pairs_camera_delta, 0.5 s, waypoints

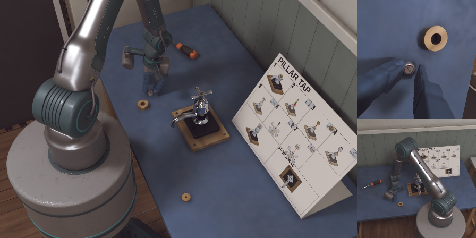R -116 -111 1598, -19 64 74, -98 -8 -18, 22. Base. Camera 2000, -1 -64 -77

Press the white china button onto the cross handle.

position x=+0 y=+9 z=+11 rotation rx=+0.0 ry=+0.1 rz=+0.2 | base forward=+0 left=+1 turn_left=+0.0
